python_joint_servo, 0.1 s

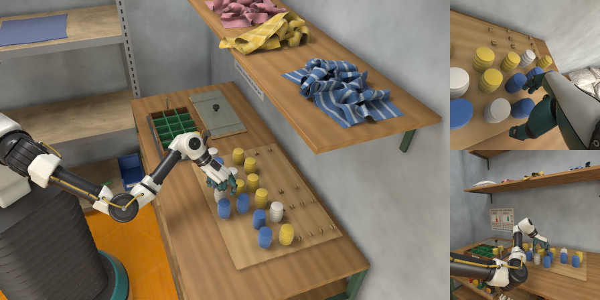R joints 30 50 87 13 -100 62, 454 -620 116, 0 0 -100, 25 -97 0, 77, tips 15 1 125, 24 92 126, 6 93 125, -10 40 66, -21 39 60. Torso joints 319. Base. Camera -306 -1186 1116, 62 44 -65, 59 -81 0
arm.servo_j([0.517, 0.872, 1.523, 0.225, -1.742, 1.081])
arm.gripper.move(0.077)
arm.move_thumb(0.015, 0.001, 0.125)
arm.move_index(0.024, 0.092, 0.126)
arm.move_middle(0.006, 0.093, 0.125)
arm.move_ring(-0.010, 0.040, 0.066)
arm.move_little(-0.021, 0.039, 0.060)
torso.move(0.319)
base.move(0.000, 0.000, 0.000)

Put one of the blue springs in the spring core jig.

arm.servo_j([0.473, 0.946, 1.500, 0.287, -1.722, 1.145])
arm.move_index(0.024, 0.093, 0.125)
arm.move_little(-0.021, 0.039, 0.059)
